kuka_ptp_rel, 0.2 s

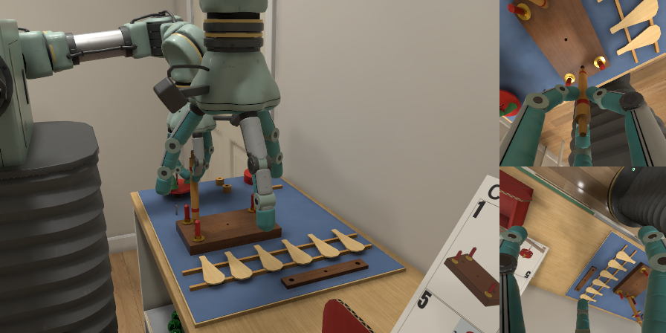R joints -5 124 7 122 -85 87 96, 336 -400 270, 0 0 -100, 0 100 0, 142, tips 0 -82 147, 71 41 147, -71 41 147. L joints 97 9 -93 110 -117 104 -22, 387 -35 158, 0 0 -100, 0 -100 0, 10, tips 0 13 145, 11 -6 146, -11 -6 145. Torso joints 365. Base. Camera 179 -814 447, 37 87 -32, 92 -39 0

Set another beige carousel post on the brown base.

L: PTP_REL {A1 -0.37, A2 0.11, A3 -0.27, A4 0.15, A5 -0.34, A6 -0.26, A7 0.16}
L: GRIP(0.0)
